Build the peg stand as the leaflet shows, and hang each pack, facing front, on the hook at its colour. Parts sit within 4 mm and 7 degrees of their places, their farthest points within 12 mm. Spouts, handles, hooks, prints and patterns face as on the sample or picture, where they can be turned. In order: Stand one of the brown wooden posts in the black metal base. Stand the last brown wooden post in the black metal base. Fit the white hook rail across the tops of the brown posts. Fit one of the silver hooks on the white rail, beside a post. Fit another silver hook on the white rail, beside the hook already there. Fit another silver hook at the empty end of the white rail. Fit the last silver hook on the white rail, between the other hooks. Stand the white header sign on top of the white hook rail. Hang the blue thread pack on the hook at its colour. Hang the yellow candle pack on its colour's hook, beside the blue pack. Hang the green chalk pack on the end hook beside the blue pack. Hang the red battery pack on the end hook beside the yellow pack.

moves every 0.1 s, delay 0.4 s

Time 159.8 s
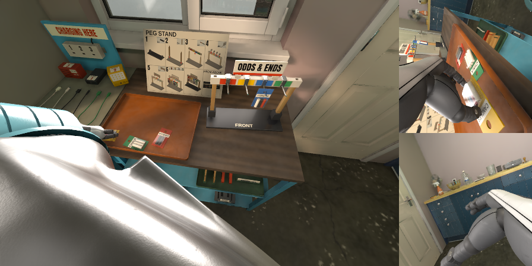C556 R626625192545534583589475462096t515488623i521606624m504606625e528580137 L406635343505582557400500508030t515484624i515422625m506456567e396582254 E538555

L540490504511513508500
L545494504511513508500
L546496504511513508500
L547496504511514508500
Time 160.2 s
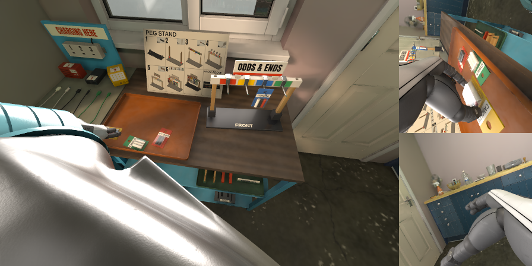C556 R626625192545534583589475462096t515488623i521606624m504606625e528580137 L411632344505578562401494516030t515484624i516423626m506456567e396582253 E538555

L547497503511514508500
L547497503511513507500
L546498502511513507500
L546498501511514508500
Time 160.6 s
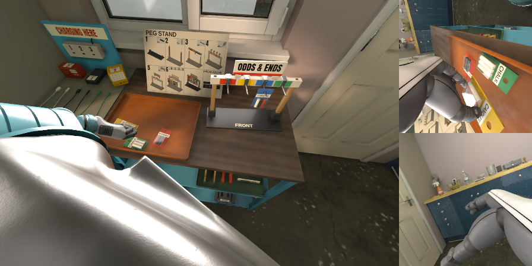C556 R626625192545534583589475462096t515488623i521606624m504606625e528580137 L430629346509569572407479532030t515484624i516423626m506456567e398584251 E538555

L545497501511514508500
L544497500511513508500
L544497499511513508500
L543496498511513508500t499494499
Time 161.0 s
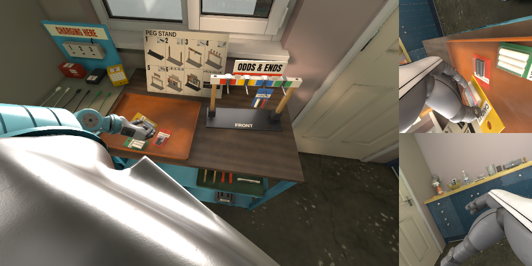C556 R626625192545534583589475462096t515488623i521606624m504606625e528580137 L450628347517558580418463544030t515484624i516423626m506456567e401587254 E538555

L543495498511513508500e513514518
L543495498511513508500e516515519
L543494498511513509500e518515521
L543493499511513509500e520515523
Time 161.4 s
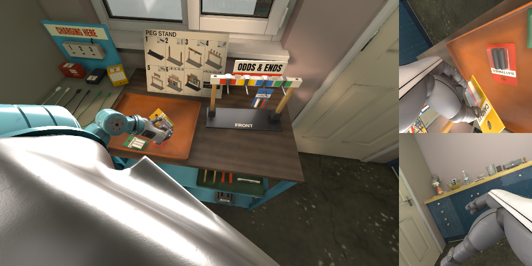C556 R626625192545534583589475462096t515488623i521606624m504606625e528580137 L469626347526547584433446551030t515484624i516423626m506456567e403591260 E538555

L543493499511512509500e523515523
L543492499512512509500e526515523
L544490499512511509500e530514524
L545489500512511509500e534513525
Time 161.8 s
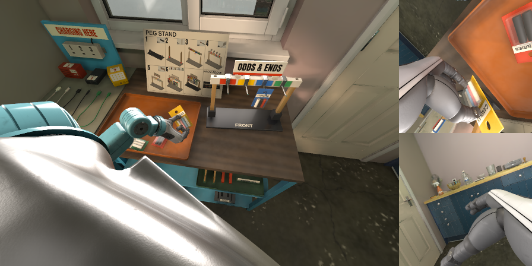C556 R626625192545534583589475462096t515488623i521606624m504606625e528580137 L487623347537537585450430551030t514484624i516423626m506456567e410597268 E538555

L546488501513510509500e537511525
L546488502514510510500e540509524
L546486503514509509500
L546486504514508509500
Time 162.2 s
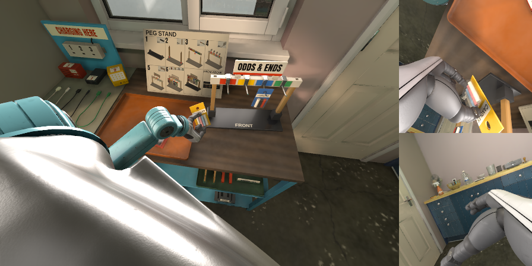C556 R626625192545534583589475462096t515488623i521606624m504606625e528580137 L506619346547527584469416545030t514484624i516423626m506456567e421604278 E538555

L544487506514508509500
L540489508513507508500
L533492509512507506500e528497514
L523496509509506505500
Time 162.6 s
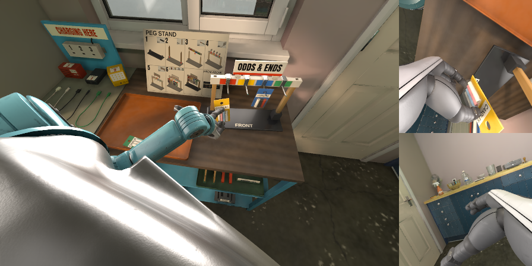C556 R626625192545534583589475462096t515488623i521606624m504606625e528580137 L523614347554519582484407532030t514484624i516423626m506456567e437608288 E538555

L514500509507505504500
L507501507
hold
L500500500500500500500
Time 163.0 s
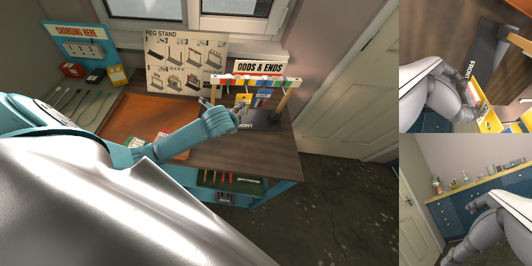C556 R626625192545534583589475462096t515488623i521606624m504606625e528579137 L541609350561509578499401512030t514484624i516423626m506456567e451607296 E538555

hold
hold
L499500503498500499500t501495500
L499500505
L499501507498500499500
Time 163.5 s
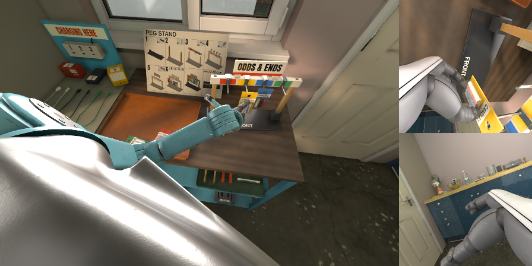C556 R626625192545534583589475462096t515488623i521606624m504606625e528579137 L544609353564507577502400508030t514484624i516423626m506456567e454606299 E538555

L500502509
L500503510501500500500
L500504511504500500500
L501505515507500499500
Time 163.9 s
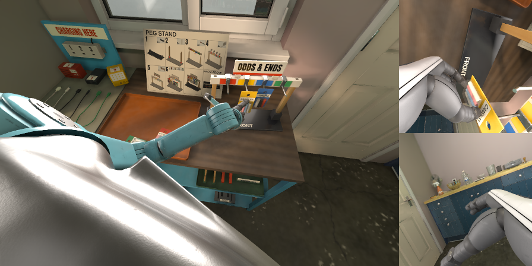C556 R626625192545534583589475462096t515488623i521606624m504606625e528579137 L544609354564508577501400510030t514484624i516423626m506456567e454606299 E538555

L501505518509500499500
L501505516509500500500
L501505512507500500500
L500503506504500500500
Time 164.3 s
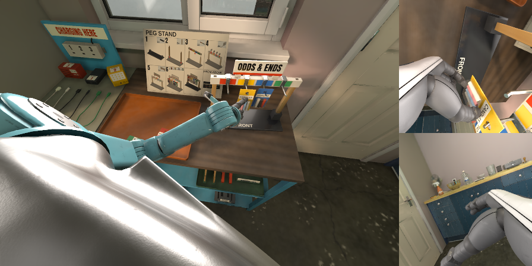C556 R626625192545534583589475462096t515488623i521606624m504606625e528579137 L544610358564505577501400507030t514484624i516423626m506456567e453605301 E538555

L500501502
hold
hold
L500501500501500499500
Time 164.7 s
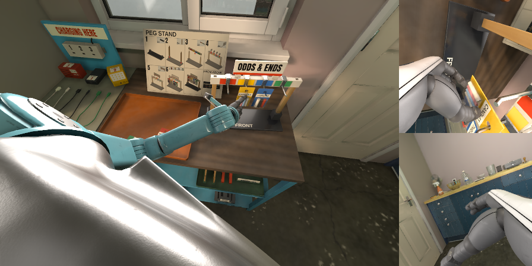C556 R626625192545534583589475462096t515488623i521606624m504606625e528579137 L544612364564496577500400495030t514484624i516423626m506456567e452605302 E538555

L500503500502500499500
hold
Lt501496499i500504499
Lt500498500i500501500
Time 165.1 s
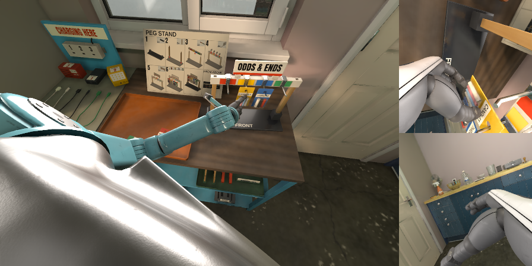C556 R626625192545534583589475462096t515488623i521606624m504606625e528579137 L544612364564496577500400495030t514484624i516423626m506456567e452605302 E538555

Lt500501500i500499500
Lt500501500i500498500
Lt500502500i500498500
Lt500503500i500498500
